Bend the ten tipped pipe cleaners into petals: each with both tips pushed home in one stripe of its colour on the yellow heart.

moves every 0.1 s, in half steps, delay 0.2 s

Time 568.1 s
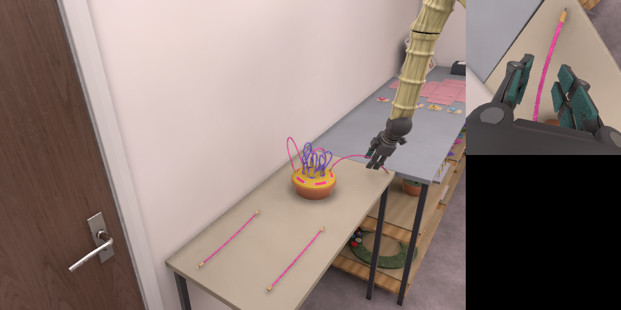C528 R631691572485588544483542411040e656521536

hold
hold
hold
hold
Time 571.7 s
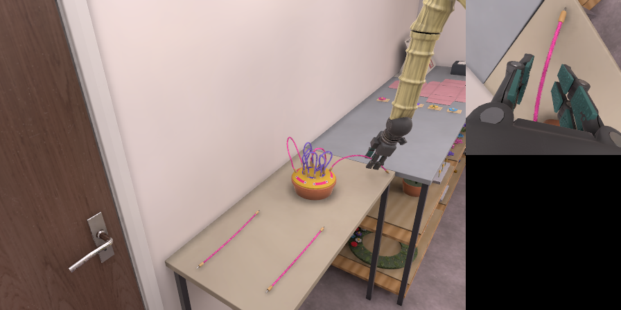C528 R631691572485588544483542411040e656521536

hold
hold
hold
hold
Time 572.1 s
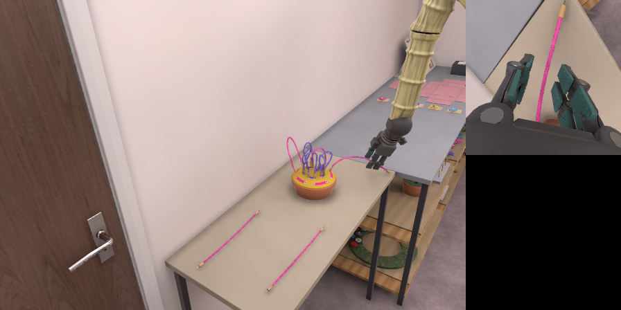C528 R631691572485588544483542411040e656521536

hold
hold
hold
hold
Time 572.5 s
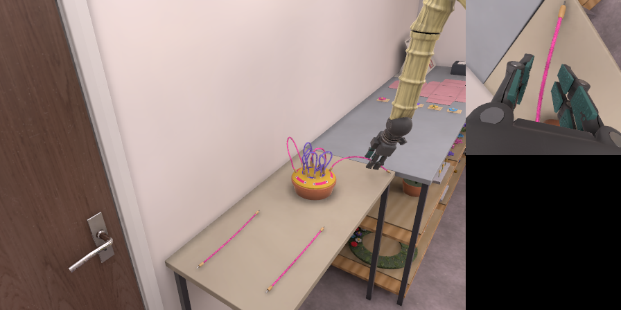C528 R631691572485588544483542411040e656521536

hold
hold
hold
hold
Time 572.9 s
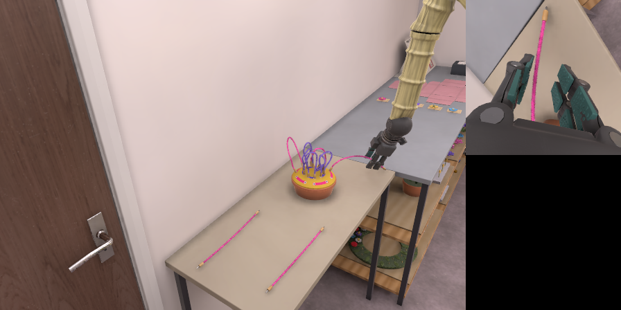C528 R631691572485588544483542411040e656521536

hold
R497514509500506506495
R496530516500510508494
R496530516499510507500
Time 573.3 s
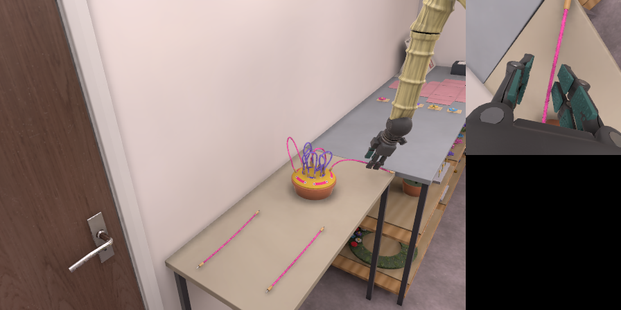C528 R630692573484588545481541411039e658523538

R496520513499506507500
R497508503
R500500500500502500500
hold
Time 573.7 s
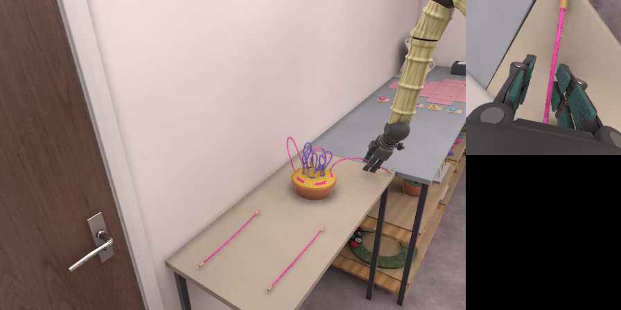C528 R630697576482588545475540412034e661528542

R499500499500500500466
hold
hold
hold
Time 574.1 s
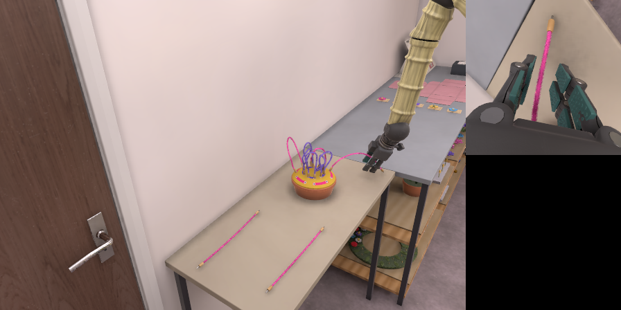C528 R630697575483588545474540412018e661528542

hold
hold
hold
hold
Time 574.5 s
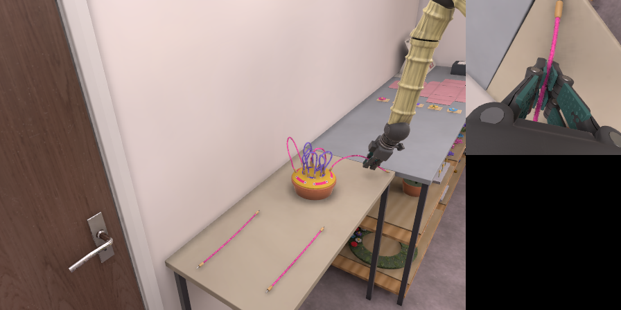C528 R630697575483588545474540412004e661528542

R497482503
R492464506
R489446509501498499500
R486436509504496499500
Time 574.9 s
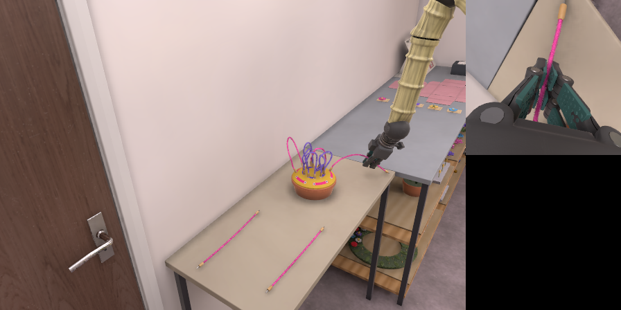C528 R629694576482588545474540412004e661525540

R480432509507492499500
R479434507508488497500e494448463
R475436506513484496500
R470438505517480494500
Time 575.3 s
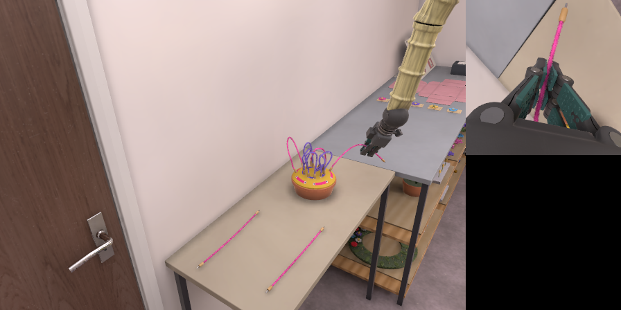C528 R625679578481586547480544412004e659513532

R465440505523476494500
R460444506528470491500
R459454516532468487500
R461468526535466487500e450502468
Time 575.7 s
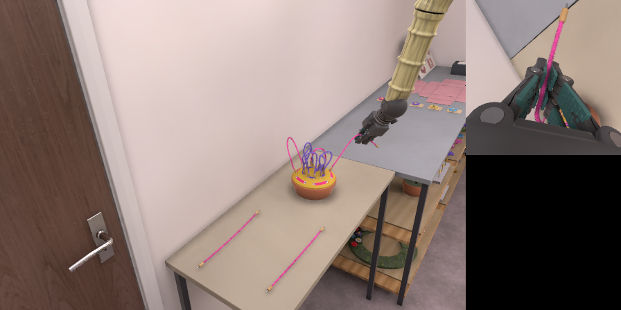C528 R617664580475577559503561421004e653505522

R464482537538466484500e450520482
R469492548539466483500e439536485
R471500553541468481500e428546485
R468506553541472481500e423560487
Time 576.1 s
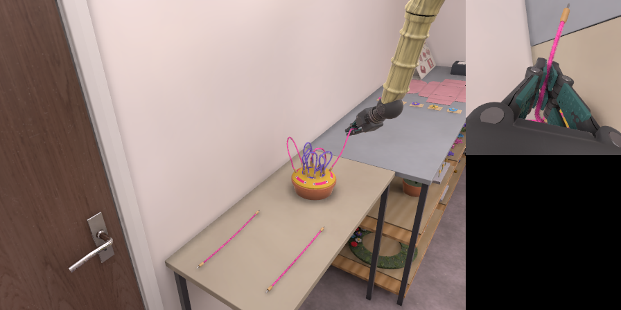C528 R610661588468564569527576441004e640508516

R469510548537476483500
R472512540532480484500
R482510530524488490500
R489506517514494494500
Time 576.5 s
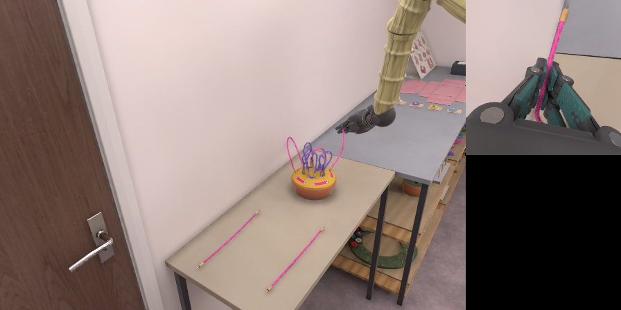C528 R603663600461548579549583473004e625521514

R496502507506496497500
hold
hold
hold
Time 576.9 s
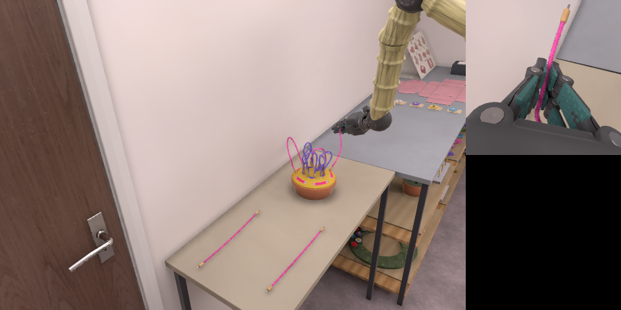C528 R602664602460545580551583478004e621525513

hold
hold
R501500499
R503500500
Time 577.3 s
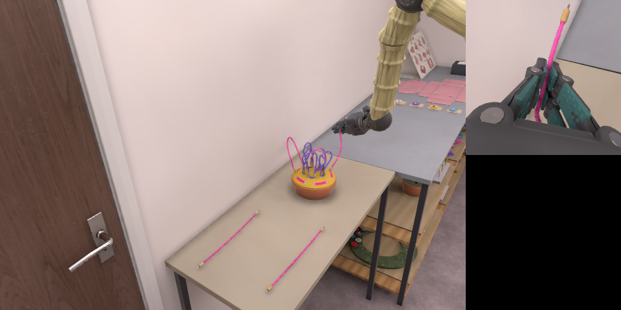C528 R602664602460545580551583478004e621525513

hold
hold
hold
R499500499500500500536
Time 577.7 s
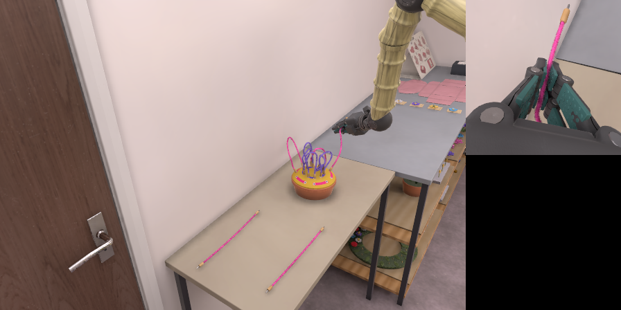C528 R602664602460545580551583478004e621525513

hold
hold
hold
R501498499
hold
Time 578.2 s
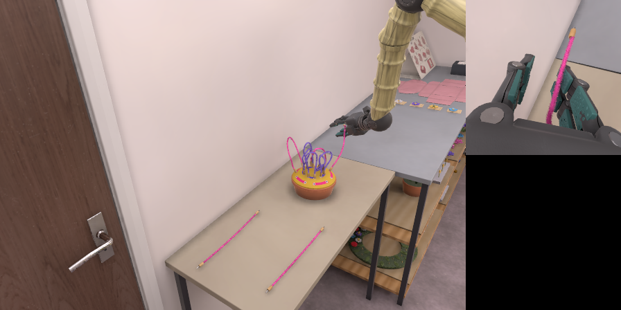C528 R602664602460545580550583478040e621525513

R504492490500500497508
R511484474499500496500
R515470462494502486519e497456460
R514458455487502473500e489436431
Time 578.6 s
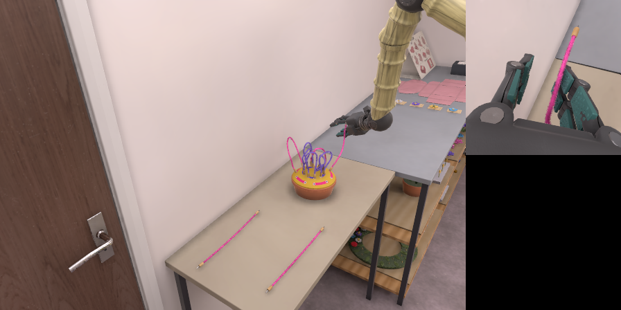C528 R603663600461546580552583478048e621523511

R512458456484502465500e481436414
R508462463483502463500e475450411
R503472477486502469500e477468424
R501482487488500478500e481484448
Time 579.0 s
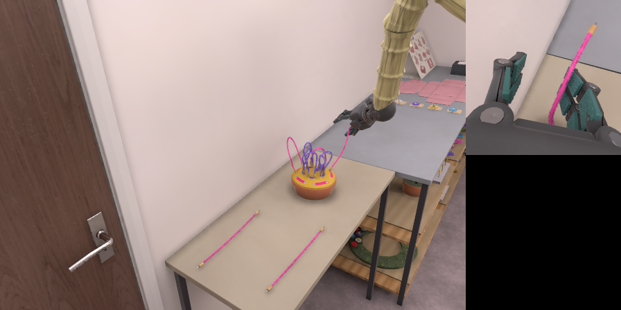C528 R606654590474562574569566468060e617510494

R503490494493500487500e488492469
R501494499e496496487
Re499500496
hold
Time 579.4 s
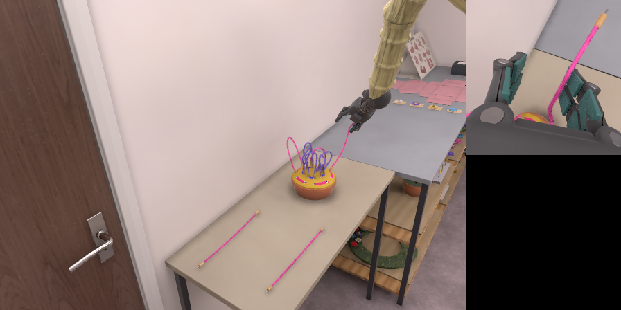C528 R606651588481569570575556465060e615507487

hold
hold
R499500499503500500491
R503500497509502506500e491508497
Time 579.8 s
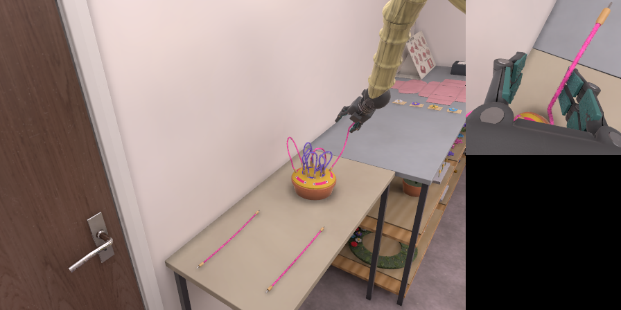C528 R606651588481569570575556465060e615508487

R506500497513506513483
R508502497517508517500
R508502497521508521492
R507502499526508525500
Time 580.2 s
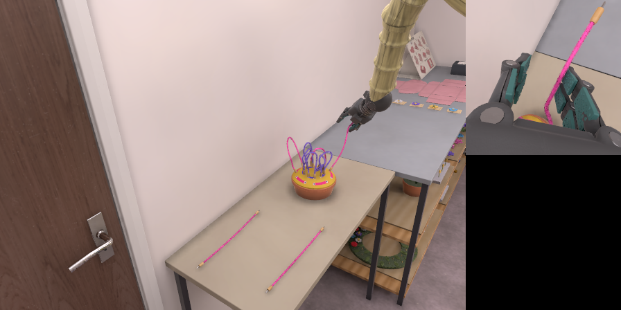C528 R607651588479562575570563467043e611511486

R507502499529508525492
R507502499530510527500e468556510
R510502501530510527493
R513504507530510527500
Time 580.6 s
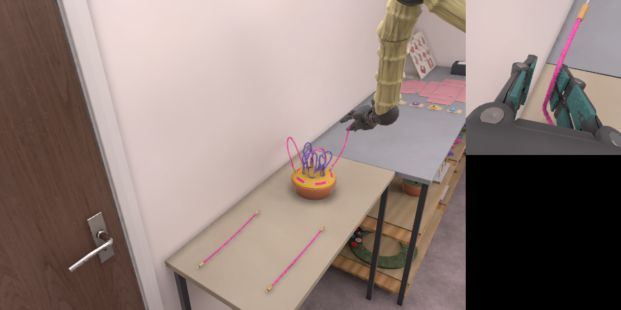C528 R609652587475539589553582479025e605521487

R516504513529510528500
R516500515527508527500
R517494517527508524500
R517492517523508520500
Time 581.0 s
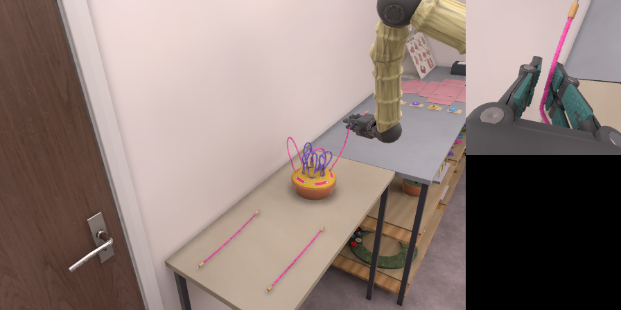C528 R612652590476514596534594495017e601534492

R517494517519506518500
R516494515513504513500
R516498513
R510496510
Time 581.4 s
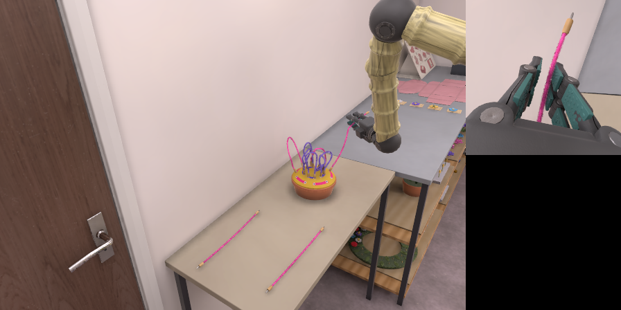C528 R615651593480499598523597506017e600542497

R506496506
hold
hold
hold
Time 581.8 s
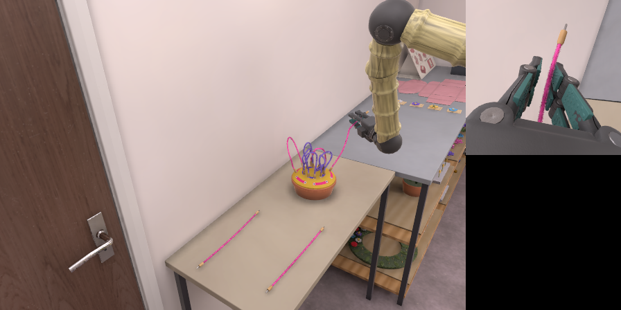C528 R617651595480497598522597507017e601542498

R509496506e509500511
R517494511e511498514
R524494515e513500518
R524494515
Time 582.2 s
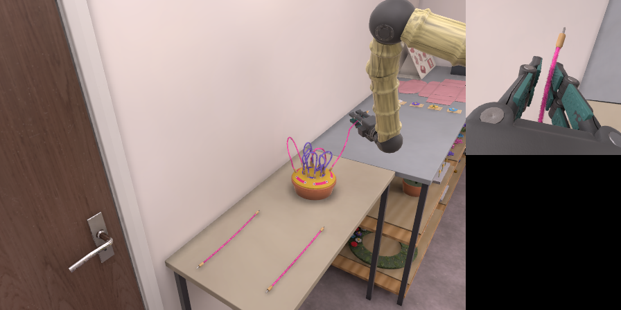C528 R619650596480497598522597507017e602542500

R519494513
R513496507
R507496504
hold
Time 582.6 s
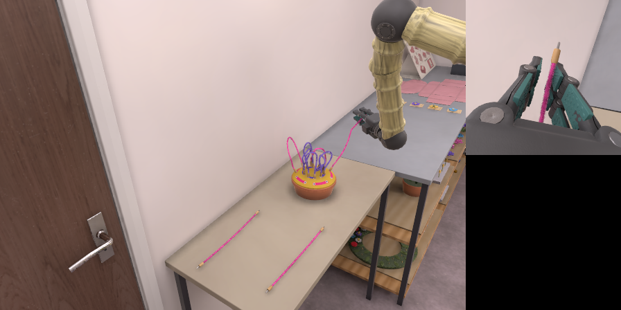C528 R623649599480497598522597507017e604541503

hold
R499500499501500501483
hold
hold
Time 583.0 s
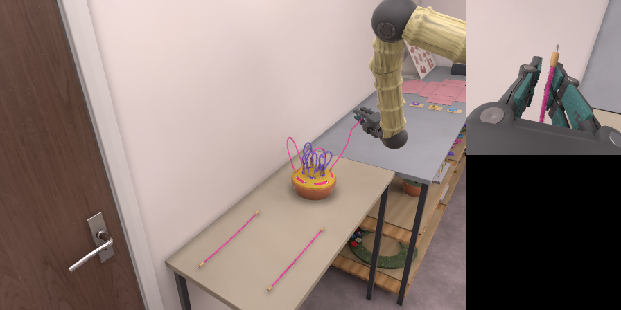C528 R624649599480497598522597508017e604541503

hold
hold
hold
hold
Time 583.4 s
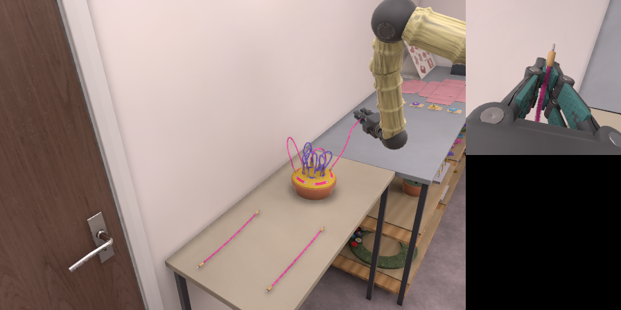C528 R624649599480497598522597508006e604542503

hold
R501498499500500500511
hold
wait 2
R497500494
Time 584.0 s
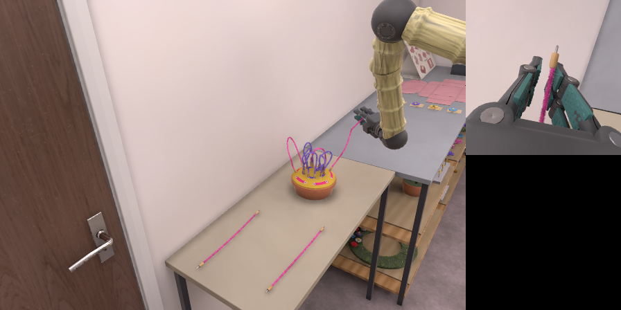C528 R624649599480497598522597508017e604541503

R491502483
R487504476500500497500
R484506470
R488504478
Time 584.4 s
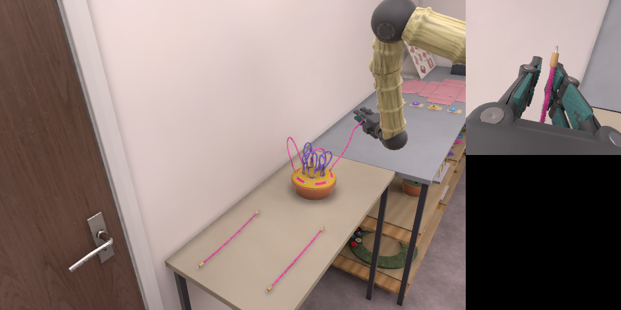C528 R623649597480497598522597508017e603542501

R501500493
R514496508
R524492518
R524492518
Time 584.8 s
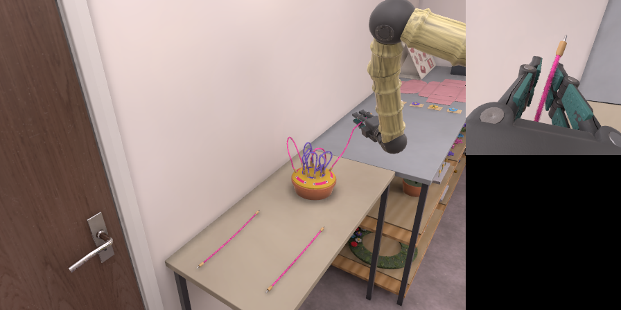C528 R621650594480497598523597508017e602542500

R517494514
R507496507
hold
R501498499
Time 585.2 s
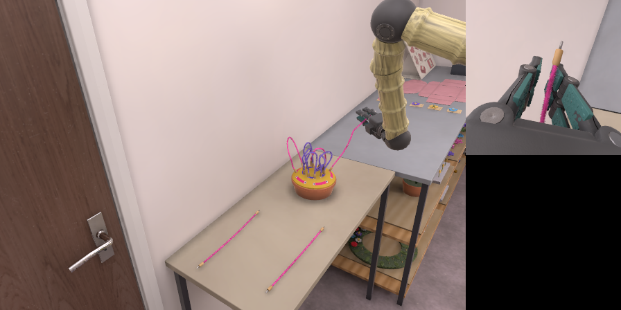C528 R626649597480497598523597508017e603541502

R501498499500502500483
hold
hold
hold
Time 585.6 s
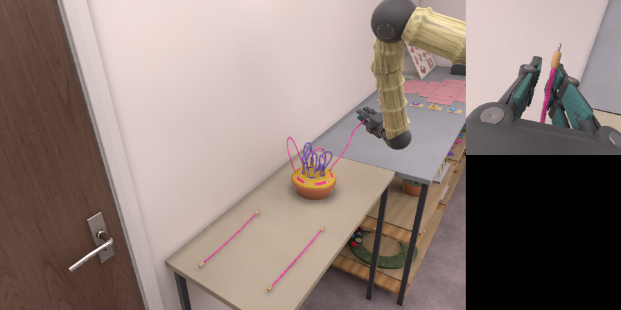C528 R626649597481497598523597507006e603541502

hold
R500500500
hold
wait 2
R499500499500500500511
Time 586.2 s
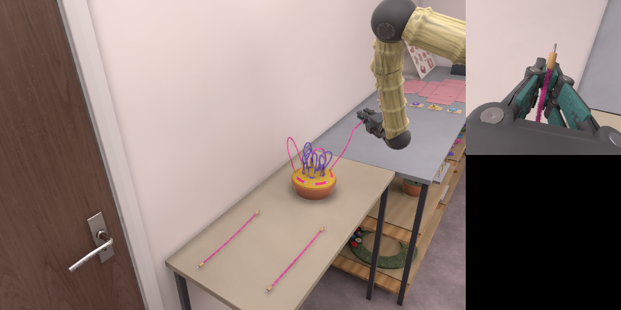C528 R626649598481497598523597507005e603541502

hold
hold
R500498500
R499500493
R494502480
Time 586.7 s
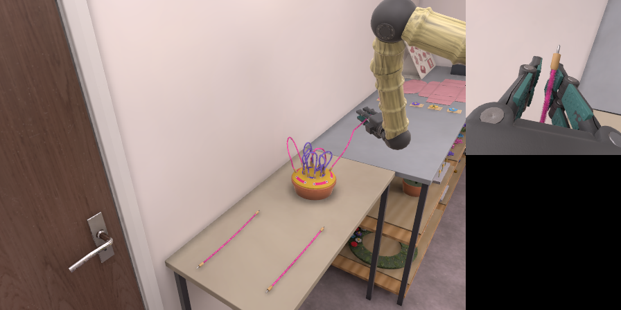C528 R626649598481497598523597507017e603541502

R490504470501500499500e493498487
R490504465
R495502470
R503500486
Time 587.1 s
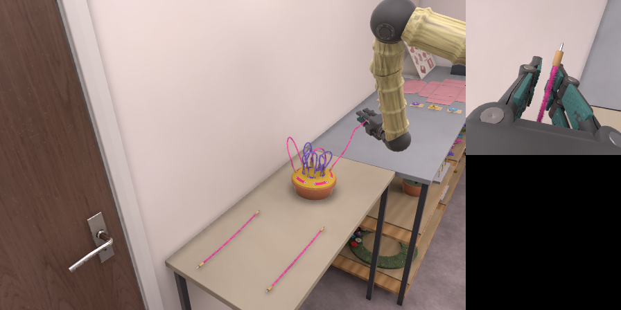C528 R624650593481497598523597508017e602541499

R514498500
R524494512
R524492518
R520492514
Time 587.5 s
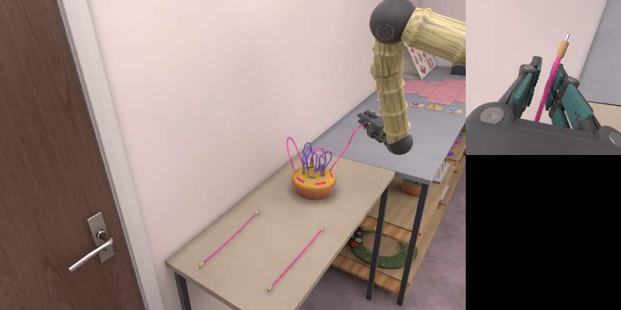C528 R626649591481497598523597508017e602541500

R511494508
hold
hold
R501500499500500500483
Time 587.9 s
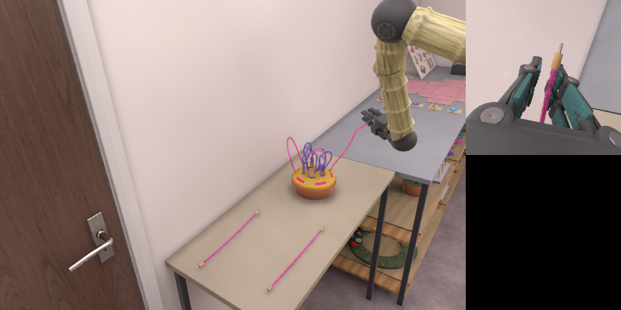C528 R630648593481497598523597508017e603541502

hold
hold
hold
hold
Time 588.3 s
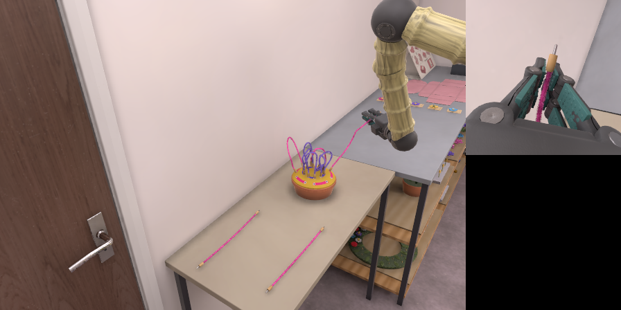C528 R630648593481497598523597508006e603541502

hold
R499498499500500500511
hold
R500500500
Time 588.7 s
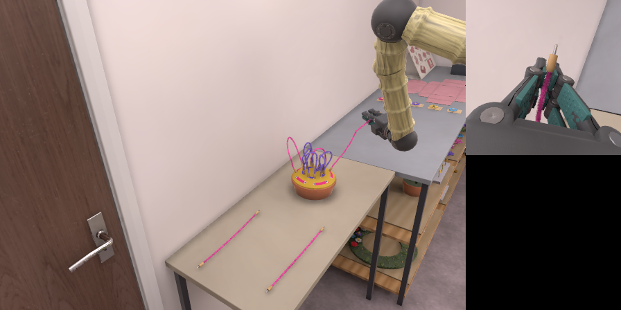C528 R630648593481497598523597508006e603541501

R500500500
R497500494
R491502480
R487504470
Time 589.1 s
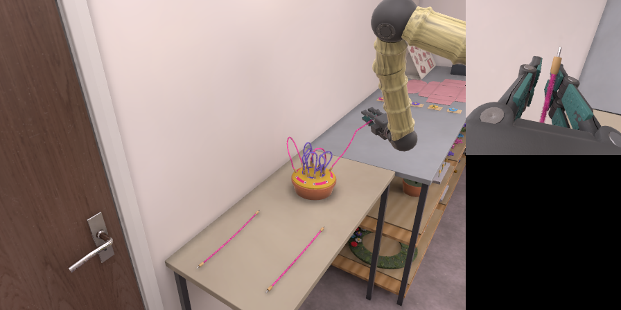C528 R629648593481497598523597508017e603541501

R485506466
R491504472
R503502483
R514496497e507498510
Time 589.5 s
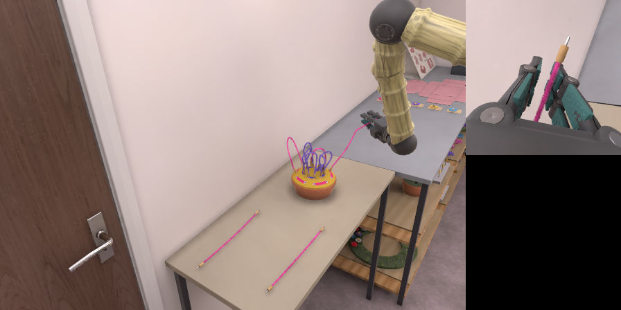C528 R627649587481497598523597508017e601541497

R524492512
R526492517
R521494512
R513494507
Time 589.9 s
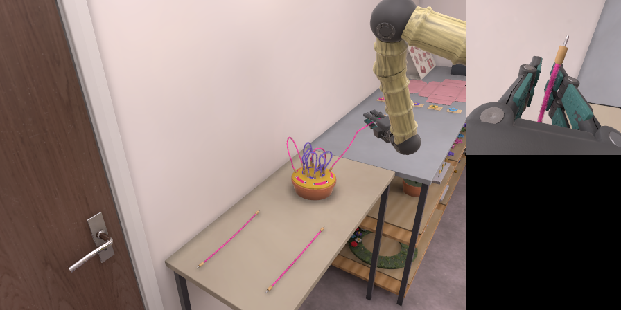C528 R631648588481497598523597508017e602541500

hold
hold
R500500500500500500483
hold
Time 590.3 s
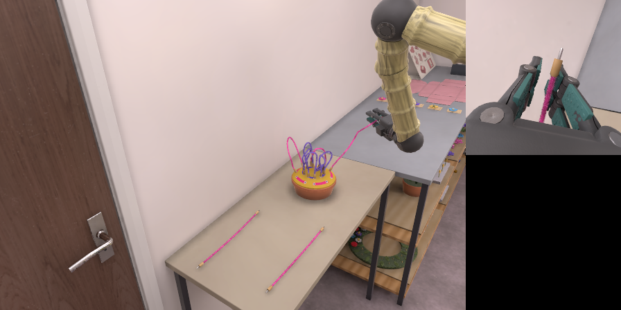C528 R633648589481497598523597508017e603541501

hold
hold
hold
hold
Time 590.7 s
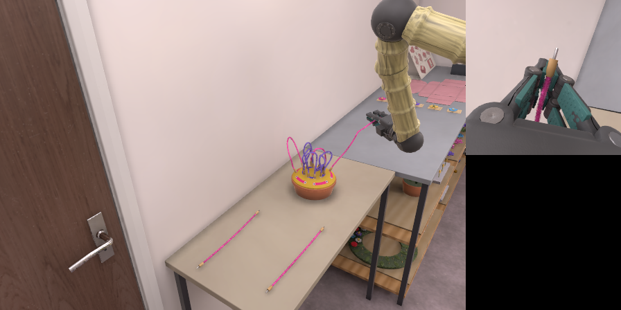C528 R633648589481497598523597508004e603541501

hold
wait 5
R486502489495504514500
R469504478489510531500
R460504472486514540500
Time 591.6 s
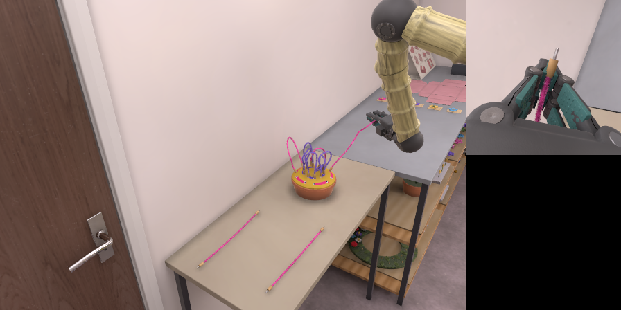C528 R632648588482498598519598506003e604539501

R456504468485514547500
R452508464484516554500e541454524
R449508464484520560500
R453508465485522558500
